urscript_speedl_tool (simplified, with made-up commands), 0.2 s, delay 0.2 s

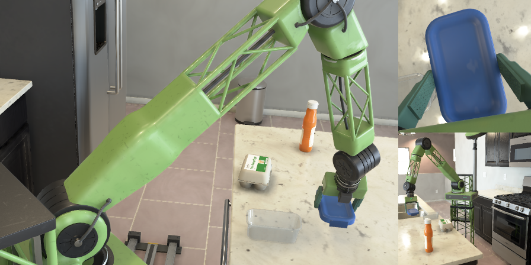R 447 799 1278, 4 88 48, 100 0 -9, 97. Base. Camera 911, 3 42 91, 100 -6 0

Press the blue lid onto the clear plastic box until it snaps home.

speedl(in_tool([-0.003, -0.001, -0.003, 0.00, 0.00, 0.00]), a=5)
rq_move(40)
set_base([0.000, 0.000, 0.00])
